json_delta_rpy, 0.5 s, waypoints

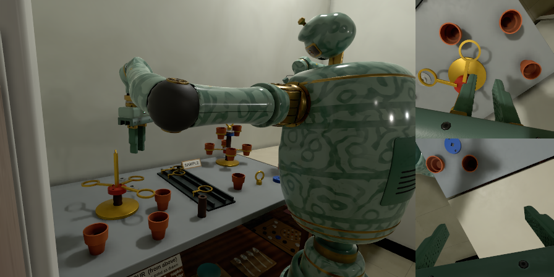R 453 -298 350, 1 0 -100, 100 0 1, 110. L 307 551 240, 2 1 -100, -69 73 0, 24. Base. Camera -361 701 408, 85 -49 -20, -49 -87 4

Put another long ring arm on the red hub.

{"right": {"position": {"x": 0.7, "y": 0.1, "z": -0.2}, "rotation": {"roll": -0.1, "pitch": 0.2, "yaw": 0.2}}, "left": {"position": {"x": -6.3, "y": -3.9, "z": -6.5}, "rotation": {"roll": -0.4, "pitch": 0.3, "yaw": 0.5}}, "base": {"forward": 0.4, "left": 0.5, "turn_left": 0.0}}
